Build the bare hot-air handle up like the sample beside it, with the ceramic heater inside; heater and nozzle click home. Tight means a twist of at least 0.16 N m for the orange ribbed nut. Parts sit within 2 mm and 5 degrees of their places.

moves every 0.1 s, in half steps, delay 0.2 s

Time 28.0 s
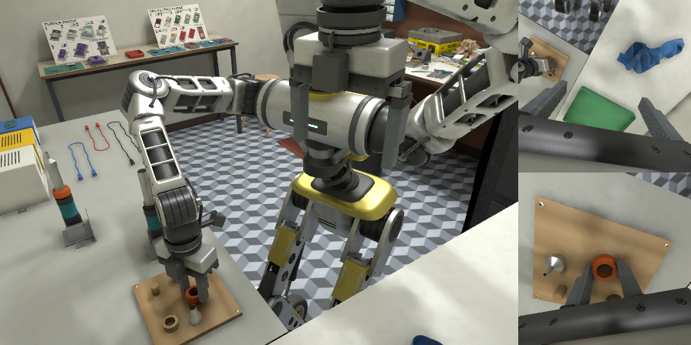C531 R461649383500600500587500451036e438564444 L524555353500600500575500434110e588529370

R484410525500504500500e494446541
R476406535500506500500
R472410544502506501500
R467416550502508501500
R464420555501510498500
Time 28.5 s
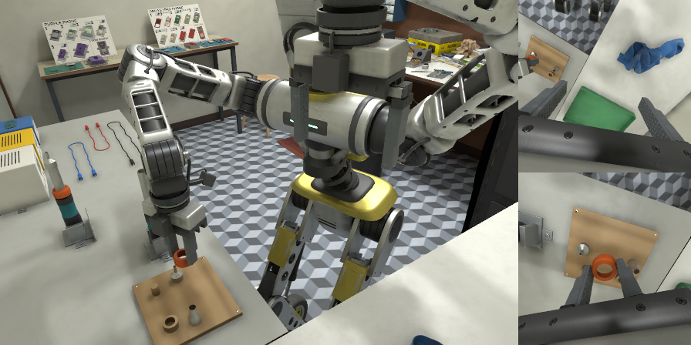C531 R457626389500600499585500448036e436552454 L524555353500600500575500434110e588529370

R461424558501510498500
R459428562502510501500e491472573
R458432563502510501500e494476575
R458434566500510500500e494484575
R454438568500510500500e494492575
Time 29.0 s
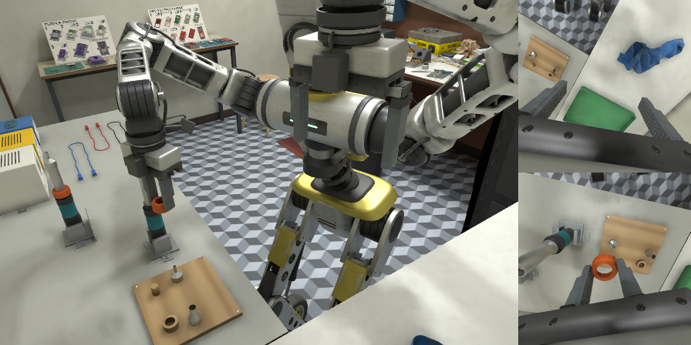C531 R446603407500600500580500440036e431542477 L524555353500600500575500434110e588529370

R453446570503510500500e495498571
R459476562503510500500
R467506548500508500500
R481520528
R493516510502502501500
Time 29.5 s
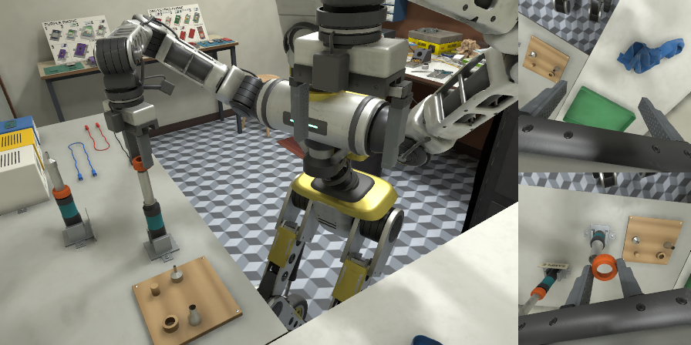C531 R435593423500600500575500433036e429542493 L524555353500600500575500434110e588529370

R500508500
R501504498
hold
hold
hold
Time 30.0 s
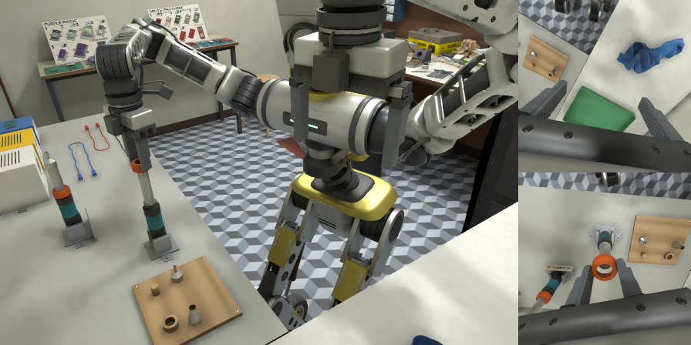C531 R434596425500600500574501432036e428545497 L524555353500600500575500434110e588529370

R501504498
R501508498
R498512499
R500514500
R500512500
R500508500
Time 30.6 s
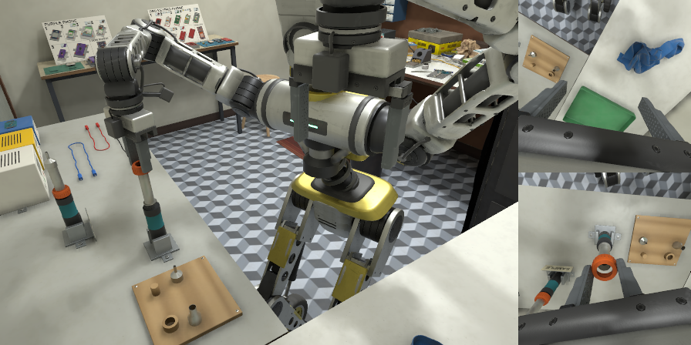C531 R434598425500600500574500432036e428545496 L524555353500600500575500434110e588529370

R500504500
R500504500
hold
R500504500
hold
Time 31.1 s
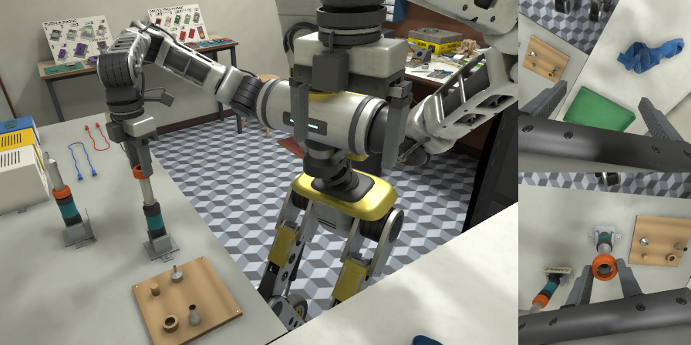C531 R434600425500600500574500432036e427546496 L524555353500600500575500434110e588529370

hold
hold
R500516500500480500500
R500536500500458500500e492514501
R500554500500440500500e487522500
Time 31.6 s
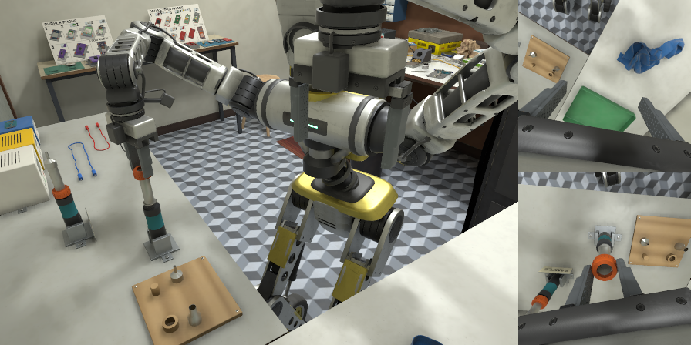C531 R434601425500600500575500434036e427546497 L524555353500600500575500434110e588529370

R499560502500430500500e484530498
R499556502500436500500e486528499
R500544500500450500500
R500530500500472500500
R500518500500496500500
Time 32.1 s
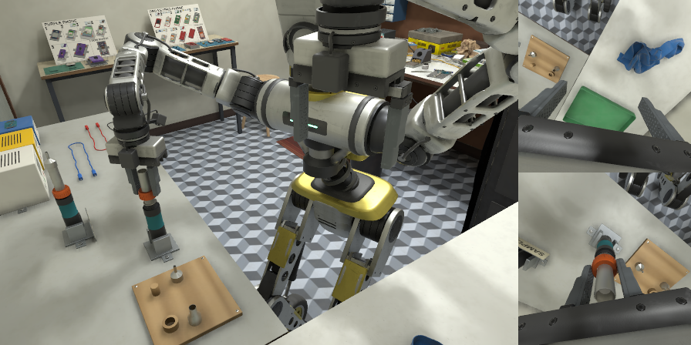C531 R434615425500600500599500483036e424553496 L524555353500600500575500434110e588529370

R500510500500532500500
R500510500500558500500
R500508500500544500500
R498502499500518500500
hold
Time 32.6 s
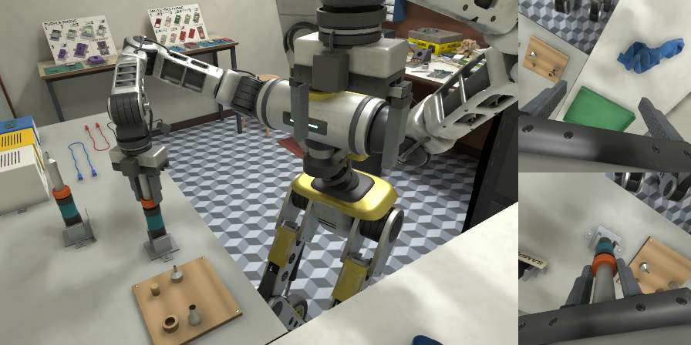C531 R434619425500600500594500466036e423555496 L524555353500600500575500434110e588529370

hold
R500500500
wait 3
R500502500500522500500
R500502500500548500500
R500502500500574500500
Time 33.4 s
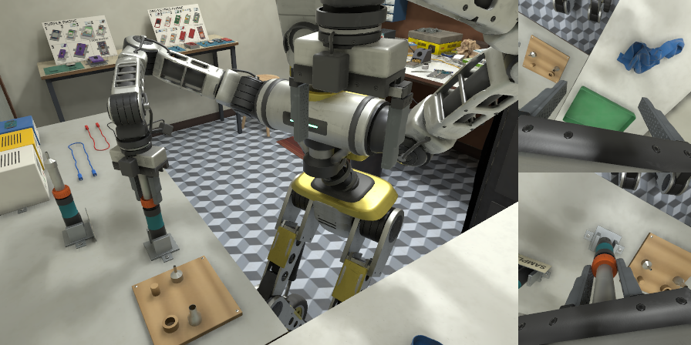C531 R434619425500600500592500461036e423554496 L524555353500600500575500434110e588529370

R500502500500596500500e507484500
R500502500500606500500e503494500
R500502500500608500500
R500502500500608500500
R500502500500608500500e500500500
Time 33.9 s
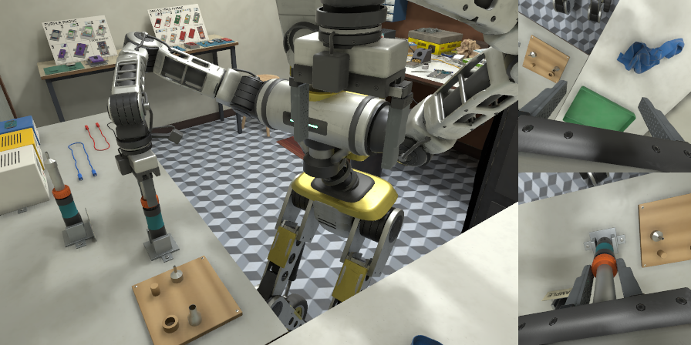C531 R434619425500600500544500410036e424553495 L524555353500600500575500434110e588529370

R500502500500606500500
R500502500500606500500
R500500500500608500500e499502502
R500500500500608500500
R500500500500608500500
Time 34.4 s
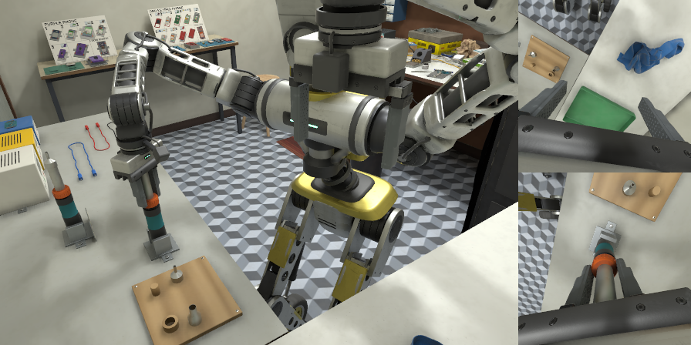C531 R434619425500600500448500415036e424552495 L524555353500600500575500434110e588529370

R500500500500606500500e498502499
R500500500500606500500
R500500500500608500500
R500500500500608500500e500504500
R500500500500606500500
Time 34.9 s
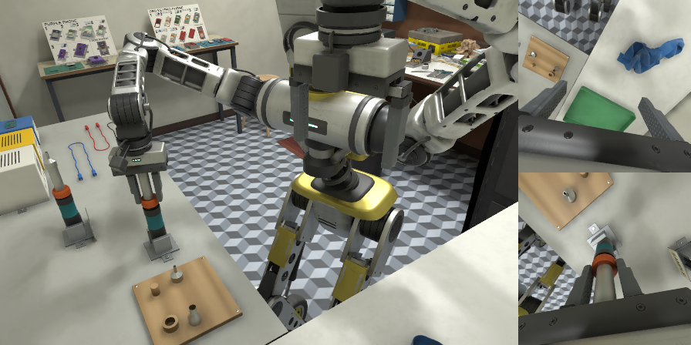C531 R434619425500600500400500508036e424552495 L524555353500600500575500434110e588529370

R500500500500606500500
R500500500500608500500e497502500
R500500500500608500500
R500500500500608500500
R500500500500608500500e503498500
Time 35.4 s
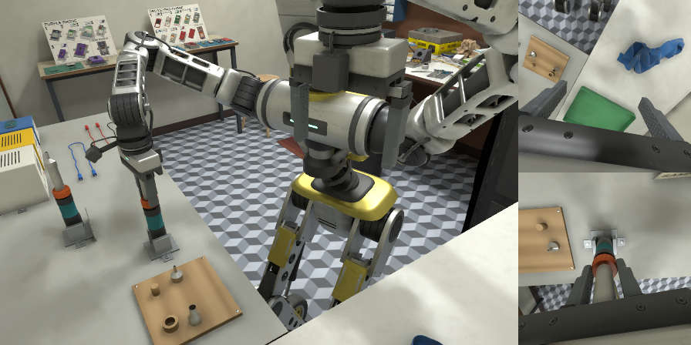C531 R434619425500600500445500584036e424552496 L524555353500600500575500434110e588529370

R500500500500608500500e497508500
R500500500500606500500
R500500500500606500500
R500500500500608500500
R500500500500600500500
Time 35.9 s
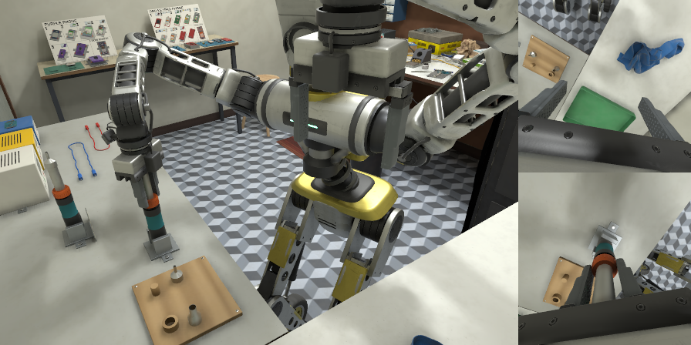C531 R434619425500600500541500591036e424553495 L524555353500600500575500434110e588529370

R500500500500562500500
R500500500500522500500
R500500500500504500500
hold
R500500500500498500510
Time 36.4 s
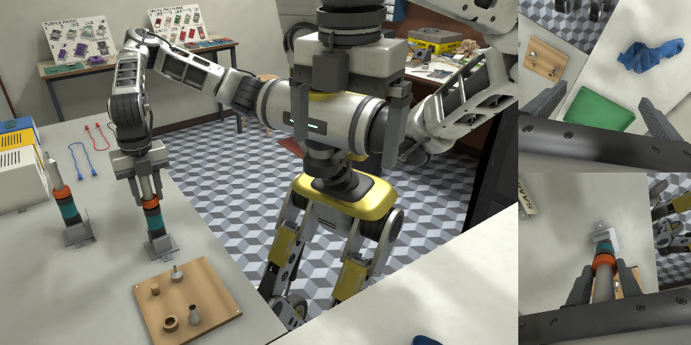C531 R434619425500600500590500545036e425550495 L524555353500600500575500434110e588529370

R500500500500488500500
R500502500500470500500
R500502500500438500500e497506500
R500500500500408500500
R500500500500396500500
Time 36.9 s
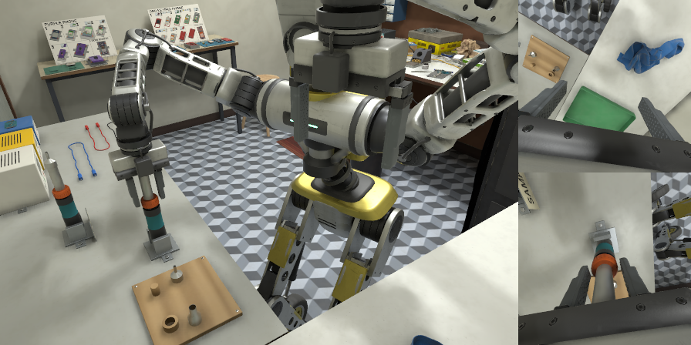C531 R434619425500600500584500554046e425551495 L524555353500600500575500434110e588529370

R500500500500394500500
R498500499500392500500e494512501
R500500500500392500500
R500500500500392500500
R500500500500392500500e494512501
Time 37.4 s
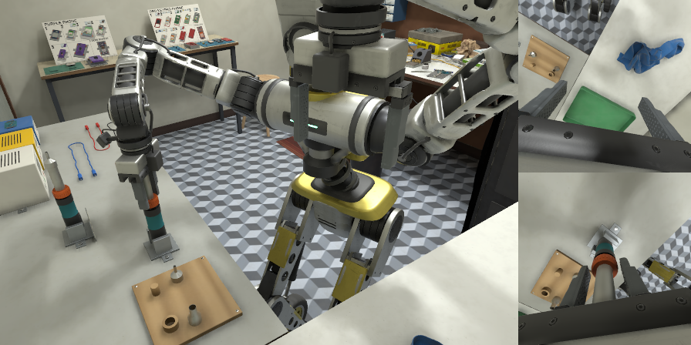C531 R434619425500600500506500600046e423555495 L524555353500600500575500434110e588529370

R500500500500394500500
R500500500500394500500
R500500500500392500500e497510500
R500500500500392500500
R500500500500394500500
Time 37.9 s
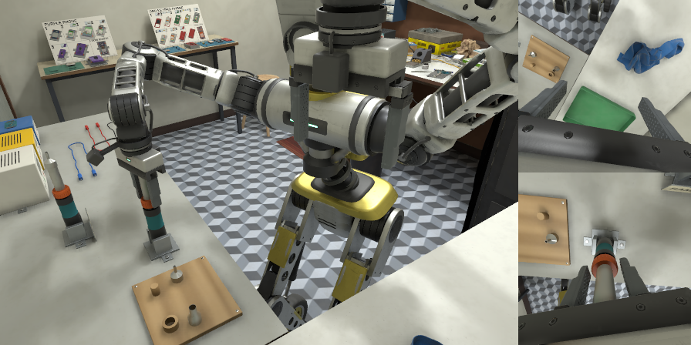C531 R434619425500600500419500558046e421559496 L524555353500600500575500434110e588529370

R500500500500394500500
R500500500500392500500e497506500
R500500500500392500500
R500500500500392500500
R500502500500394500500
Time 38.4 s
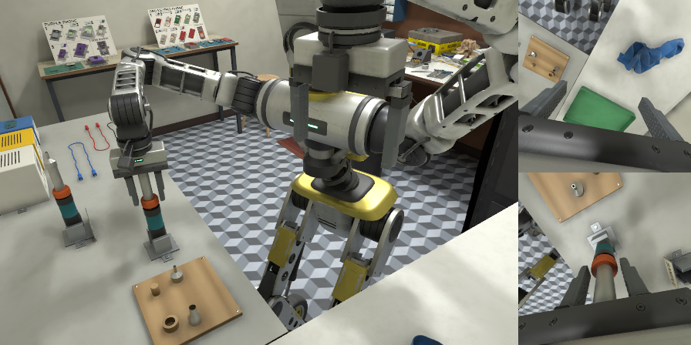C531 R434619425500600500407500462046e420561496 L524555353500600500575500434110e588529370

R500500500500394500500e498506499
R500500500500392500500
R500500500500392500500
R499500502500394500500
R500500500500394500500e500502500
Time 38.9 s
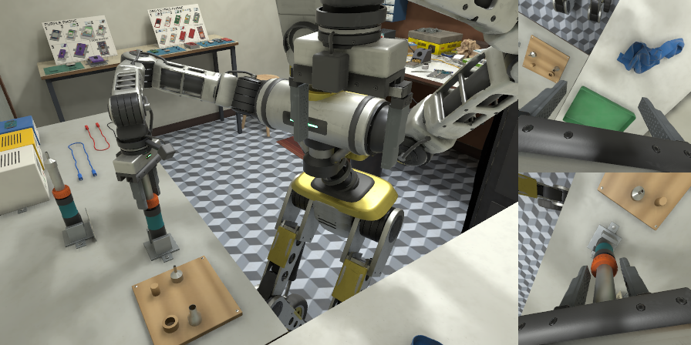C531 R434619425500600500483500401046e419564496 L524555353500600500575500434110e588529370

R500500500502392501500
R500500500502392501500
R500500500500392500500
R500500500500394500500e498506499
R500500500500400500500
